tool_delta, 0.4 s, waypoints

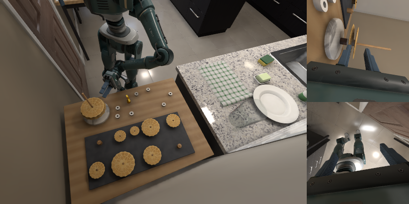R -488 395 797, 0 100 0, -88 0 47, 110. L -234 664 404, -33 6 -94, -9 -100 -4, 34. Base. Camera 758, 6 88 48, 100 -7 0

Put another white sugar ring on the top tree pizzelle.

R500500500 L609509479541512529508 B500500500
